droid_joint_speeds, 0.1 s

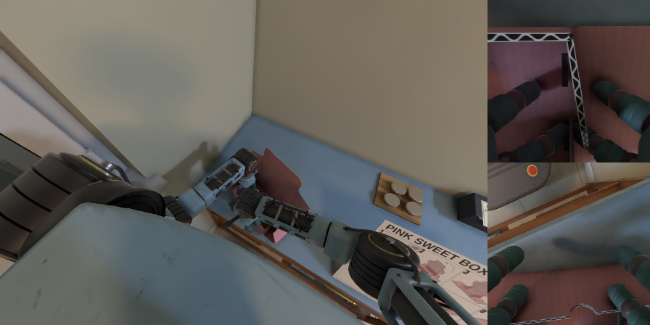R joints 45 -7 -104 72 44 -65 25, 285 136 58, 6 13 -99, 38 92 14, 70, tips 19 -43 129, 19 43 129, -19 42 129, -19 -43 129. L joints 5 7 -14 79 7 -82 -101, 411 203 18, 0 1 -100, 39 92 1, 42, tips 19 27 132, 19 -30 132, -19 -5 126, -19 9 128. Torso joints 912. Base. Head 30 58. Camera 110 35 777, 46 26 -85, 50 -87 0

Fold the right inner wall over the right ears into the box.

[0.00, 0.00, 0.00, 0.01, 0.00, 0.00, 0.01, 0.38, 0.000, 0.000, 0.000, 0.000, 0.000, 0.000, 0.000, 0.000, 0.000, 0.000, 0.000, 0.000, -0.01, 0.00, 0.00, 0.01, 0.00, 0.00, 0.00, 0.74, -0.011, -0.064, 0.003, 0.000, 0.025, 0.014, 0.000, 0.000, 0.000, 0.000, 0.000, 0.000, 0.000, 0.000, 0.000, 0.00, 0.00, 0.00]
